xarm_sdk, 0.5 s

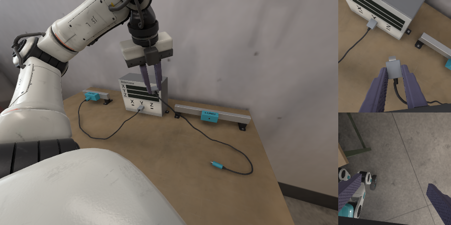R 430 -409 415, 0 0 -100, 0 -100 0, 128. L 360 403 243, 25 24 -94, 93 -33 16, 27. Base. Head 48 36. Camera 129 65 427, 54 60 -59, 74 -67 0
right.set_servo_cartesian([429.5, -409.0, 414.6, 179.9, 0.1, 0.0])
right.set_gripper_position(850)
left.set_servo_cartesian([359.7, 403.1, 242.8, 170.4, -18.0, 73.3])
left.set_gripper_position(180)
base.move(0.0, 0.0, 0.0)
head.move(48.0, 36.1)

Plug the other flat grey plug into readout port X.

right.set_servo_cartesian([429.3, -409.1, 414.7, 179.9, -0.1, 0.0])
left.set_servo_cartesian([359.6, 403.0, 243.0, 170.5, -18.0, 73.3])
left.set_gripper_position(0)
base.move(0.0, 0.0, 14.8)
